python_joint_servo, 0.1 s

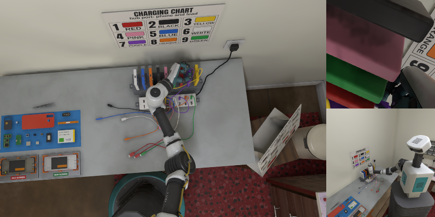R joints 17 38 57 -43 -67 17, 368 -725 999, -57 -77 -30, 80 -60 3, 0, tips 15 37 106, 19 58 107, 7 45 63, -10 43 56, -22 42 51. Torso joints 430. Base. Camera 197 -388 2091, 13 -11 -99, -70 -71 -1
arm.servo_j([0.290, 0.665, 1.000, -0.758, -1.170, 0.301])
arm.gripper.move(0.000)
arm.move_thumb(0.015, 0.037, 0.106)
arm.move_index(0.019, 0.058, 0.107)
arm.move_middle(0.007, 0.045, 0.063)
arm.move_ring(-0.010, 0.043, 0.056)
arm.move_little(-0.022, 0.042, 0.051)
torso.move(0.430)
base.move(0.000, 0.000, 0.000)

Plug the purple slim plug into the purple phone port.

arm.servo_j([0.178, 0.700, 1.094, -0.707, -1.103, 0.303])
arm.move_thumb(0.023, 0.059, 0.091)
arm.move_index(0.023, 0.036, 0.093)
